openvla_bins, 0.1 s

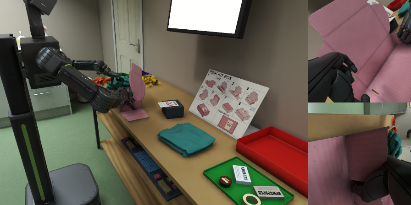R -133 36 1435, 58 58 57, -59 -19 79, 0, tips 14 31 104, 18 40 105, 3 39 104, -10 37 100, -22 38 91. L -260 -126 1586, 29 92 26, -95 25 18, 32, tips 12 -9 91, 13 -69 92, 5 -37 62, -8 -34 55, -18 -33 50. Base. Camera 1379, 0 -92 -40

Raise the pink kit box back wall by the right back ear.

128 128 128 128 128 128 0 128 128 128 128 128 128 128 128 128 128 128 128 128 128 128 135 125 136 127 127 127 99 128 128 128 128 128 128 128 128 128 128 128 128 128 128 128 128 128 128
